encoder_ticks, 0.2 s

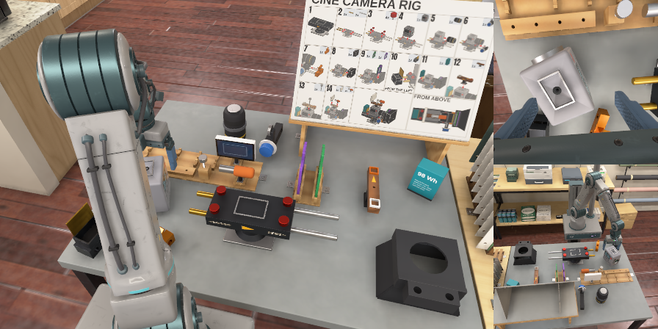R joints -25 18 3 111 -1 51 28, 460 203 164, 0 0 -100, 0 -100 0, 104. Torso joints 580. Base. Camera -112 -196 795, 68 18 -71, 23 -97 -2
1766,2253,2078,3314,2032,2625,2370,104,580,0,0,2048

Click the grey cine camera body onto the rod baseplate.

1774,2270,2114,3299,2018,2622,2245,104,580,0,0,2048
